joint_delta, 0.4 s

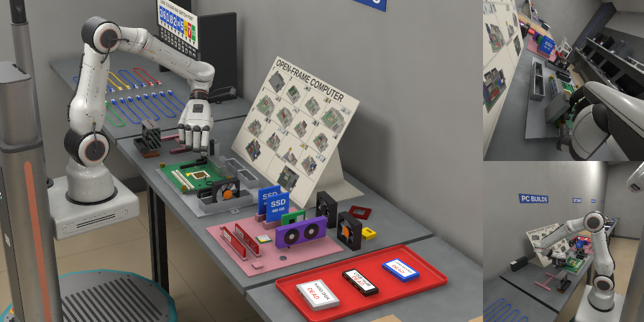R joints -3 7 118 -69 109 106, 414 -131 826, -10 -14 -99, -60 -79 17, 0, tips 20 50 155, 28 79 156, 9 63 99, -14 59 88, -31 59 79. Torso joints 326. Base. Camera -742 -2132 1888, 50 76 -42, 84 -55 0

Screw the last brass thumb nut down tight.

R500503499499499501503t506496499i497505500m500500500r500500500l500500500 B500500500
